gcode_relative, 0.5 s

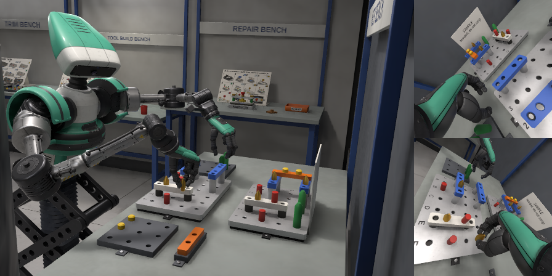R 555 -168 86, 2 5 -100, 51 86 6, 10, tips 15 33 124, 23 59 125, 6 57 125, -10 43 56, -22 42 51. L 589 140 100, 1 1 -100, -96 29 -1, 37, tips 15 -21 125, 23 -73 126, 7 -73 126, -10 -40 66, -22 -40 59. Base. Camera 953 -1227 504, -29 93 -24, 95 30 4

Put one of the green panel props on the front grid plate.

T1 G91 G1 X27.0 Y108.7 Z21.6 A0.1 B0.2 C-3.9 S0.0
T2 G91 G1 X-15.5 Y101.0 Z-6.0 A-0.1 B0.0 C-15.2 S36.7
